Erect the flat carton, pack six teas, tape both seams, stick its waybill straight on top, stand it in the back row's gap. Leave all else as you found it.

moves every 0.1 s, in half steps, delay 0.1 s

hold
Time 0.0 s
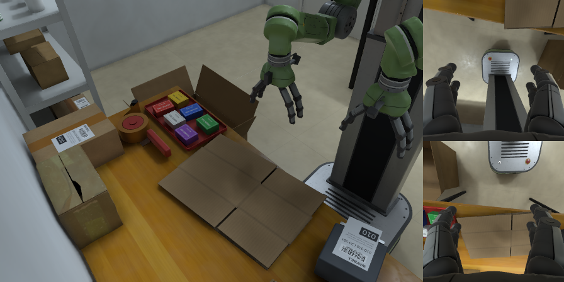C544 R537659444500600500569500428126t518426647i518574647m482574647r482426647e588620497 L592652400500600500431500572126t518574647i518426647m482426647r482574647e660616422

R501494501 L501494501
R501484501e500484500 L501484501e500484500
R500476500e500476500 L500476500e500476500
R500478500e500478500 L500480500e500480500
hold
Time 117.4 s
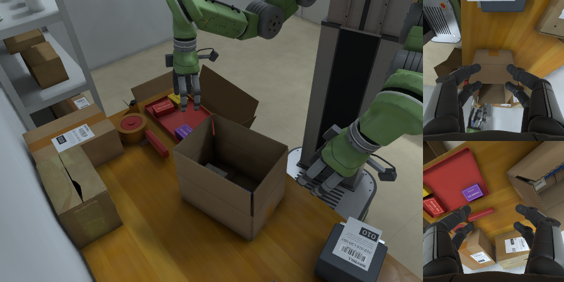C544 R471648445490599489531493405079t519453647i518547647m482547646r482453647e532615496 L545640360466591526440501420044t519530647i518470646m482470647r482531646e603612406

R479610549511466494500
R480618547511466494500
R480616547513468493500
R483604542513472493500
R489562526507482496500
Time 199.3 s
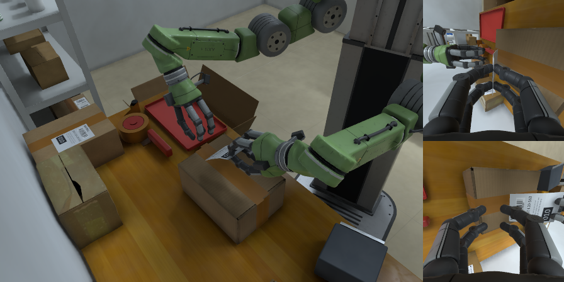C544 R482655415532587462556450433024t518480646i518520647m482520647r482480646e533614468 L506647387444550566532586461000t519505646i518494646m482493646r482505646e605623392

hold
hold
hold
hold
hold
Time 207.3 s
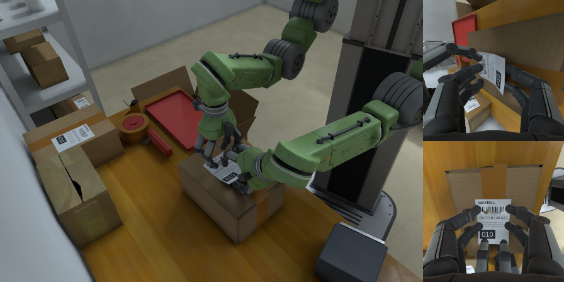C544 R495663400500600500577500564042t518471647i518529647m482529647r482471647e542626455 L505663387462571560543571444037t519527647i518474646m482473647r482527647e595617390

R501498501 L503498503
hold
hold
hold
R504516498
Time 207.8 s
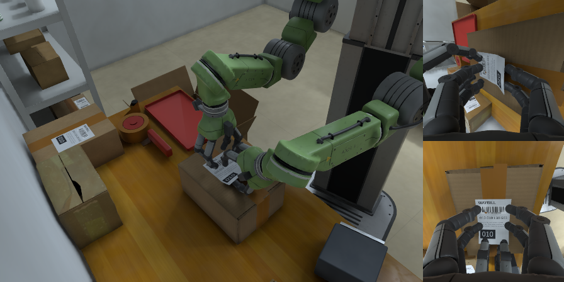C544 R494663400500600500577500563042t518471647i518529647m482529647r482471647e543626455 L505663387462571560543571443037t519527647i518474646m482473647r482527647e595618390

R503532497e500514497
R503536497e501512501
R501528499e501510501
R501518501e501510501
R503518503e500512500 Lr500500499e499500499
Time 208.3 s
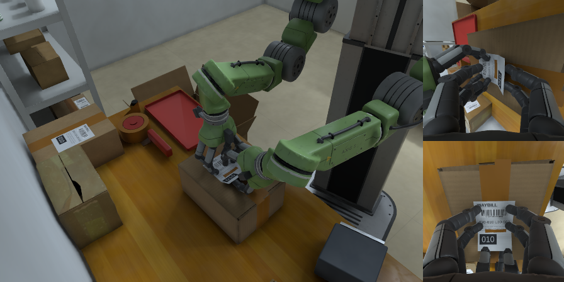C544 R494668400500600499577500564042t518471646i518529646m482530646r482471646e543628455 L505663387462571559542571443037t519527647i518474646m482473647r482527647e595618390

hold
R503514503m500498501
R503502503 Lr500501500
R504490501i500499501e501488499
R510486493i500500501
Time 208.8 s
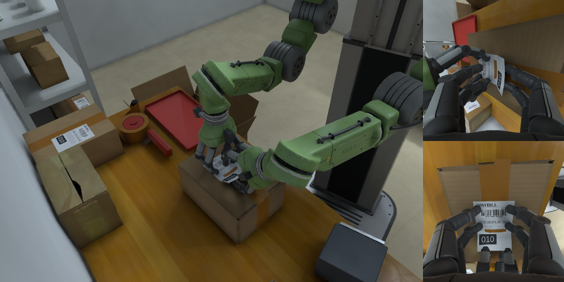C544 R495668400501600500577500564042t518471646i518529646m482529647r482471646e543628455 L506663387462571560542571444037t519527647i518474646m482473647r482527646e595618390

R518488484
R517500488m500501500
R510508493
R504516498500500500500
R503520500
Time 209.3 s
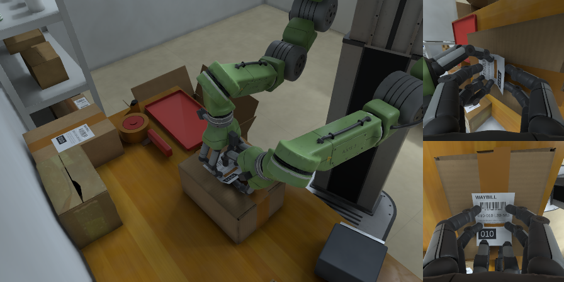C544 R497668397500600500577500563042t518471646i518529647m482529647r482471647e544627454 L506663387462571560542571443037t519527647i518474646m482473647r482527647e595617390

R501518501i500499500
Ri500499500m500499500
Rr500501500
hold
hold
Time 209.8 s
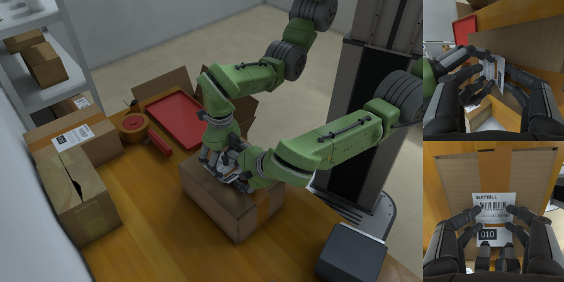C544 R497668397500600500577500564043t518472646i518530646m482530646r482471646e543627454 L506663387462571559542571443037t519527647i518474646m482473647r482527647e595617390

Ri500497501r500500501
hold
Rt500499501m500498501 L503500497
Rm500497501 L504500496
Rt500499500i500496501 L505500491
L505498491
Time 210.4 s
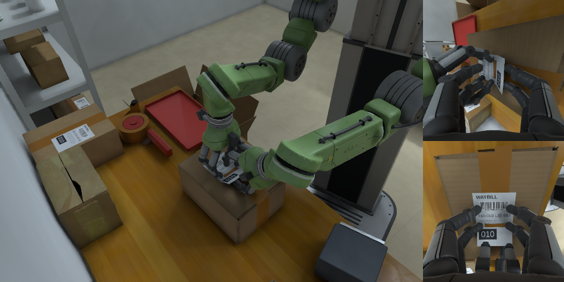C544 R497668397500600500577500564043t518472647i518530647m482530647r482471646e543627454 L506663387462571559542571443037t519527647i518474646m482473647r482527647e595617390

R503518503 L507498490
Ri500496500m500497500 L507500493
L504500496
hold
Ri500495500
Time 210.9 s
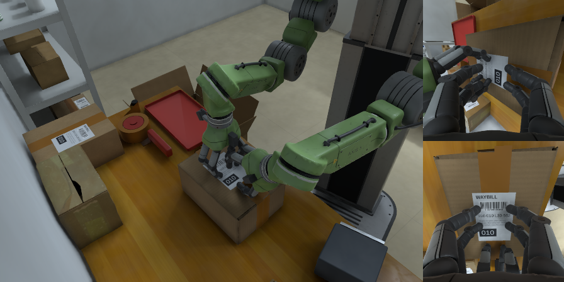C544 R497668397500600500577500564044t518471647i518530647m482530647r482471647e543627454 L508663385462571560542571443037t519527647i518474646m482473647r482527647e596617389

Rm500496500
hold
hold
hold
Ri500494500 L497500500
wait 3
R503508503m500495500 L518494478
R504498501i500494500 L537486455
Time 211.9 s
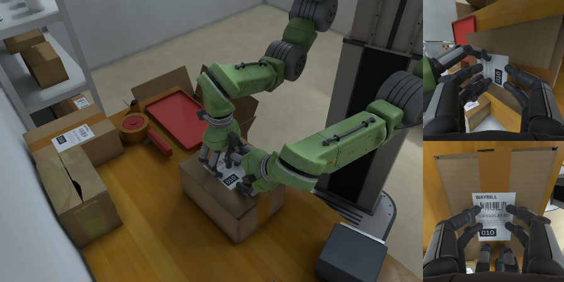C544 R497668397500600500577500564043t518471647i518529647m482529647r482471647e543627454 L508663385462571560542571443037t519527647i518474646m482473647r482527647e596617389

R507486496 L555474436493494499500
R512476490i500501500m500501500 L566464427486490495500
R523478481i500504500m500503500 L571454424483490495500
R529492475m500504500e504482487 L570448423484492493500e517492491
R522508477i500503500 L566446424487496490500
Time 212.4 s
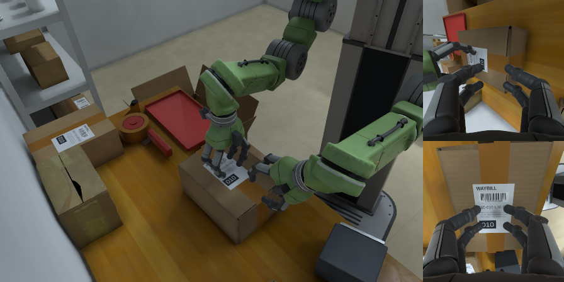C544 R500665393500600500577500563040t518471647i518527647m482527647r482471647e544625453 L523654366460577550548564440037t519527647i518474646m482473647r482527647e604616386

R514520483 L559448429490500490500
R507526493 L537466455493502493500
R501522499 L515486484
R502516504r500499500
hold
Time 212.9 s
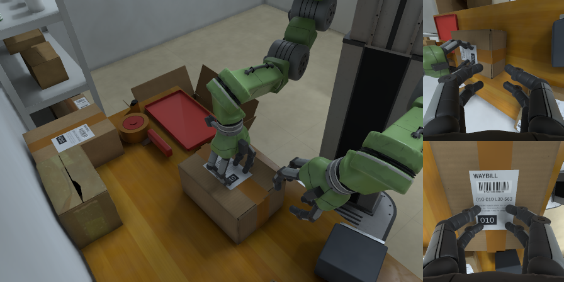C544 R502668390500600500577500563043t518471647i518529646m482530646r482472646e545625452 L533646354463582544551557436037t519527647i518474646m482473647r482527647e607611381

R502516504
R502514504t500501500
R502502504
R502486504r500498501
R502462504t500501500i500501501m500500501
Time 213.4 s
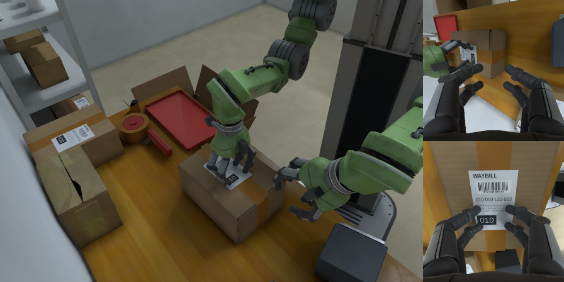C544 R502668390500600500577500564042t518471647i518529646m482529646r482471646e545625452 L533646354464582544552557436037t519527647i518474646m482473647r482527647e607611381

R500446506r500499500
R500460506r500501500
R502484504
hold
L500500500
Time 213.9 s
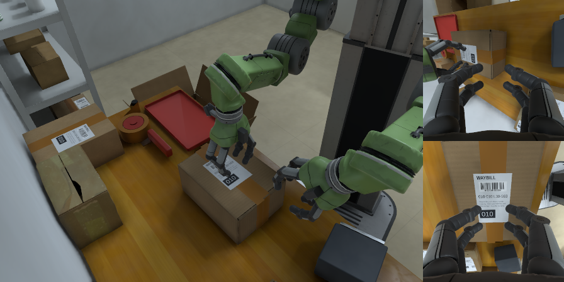C544 R502660391500600500577500563042t518471647i518530647m482529647r482471647e544620451 L533646354464582544551557436037t519527647i518474646m482473647r482527647e607611381

hold
hold
L503498503
L504498504
hold
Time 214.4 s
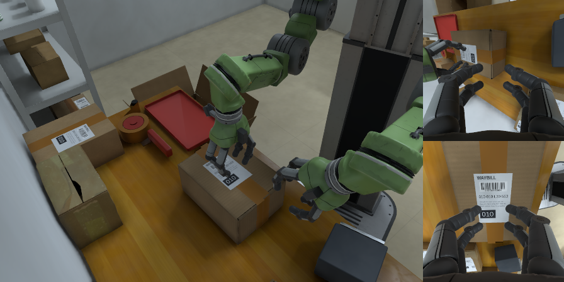C544 R502660391500600500577500563042t518471647i518530647m482529647r482471647e544620451 L533646354464582544552557436037t519527647i518474646m482473647r482527647e607611381

L501498501
hold
hold
R513500512497518503500t500494500i500505500m500505500r500495500
R525504523495536506500t500489500i500510500m500511500r500489500
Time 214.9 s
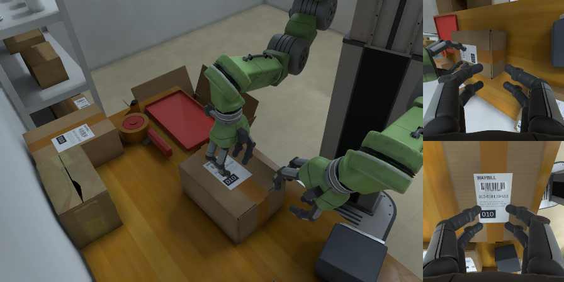C544 R502660391500600500578500563042t518471647i518530647m482529647r482471647e544620451 L533646354464582544552557436037t519527647i518474646m482473647r482527647e607611382

R531504529490546507500t500484500i500515500m500516500r500484500
R529504530490546507500t500483500i500517499m500518499r500482499
R528506529492546506500
R529508527490544505500r500493500
R529506527489544506500m500503500r500497500
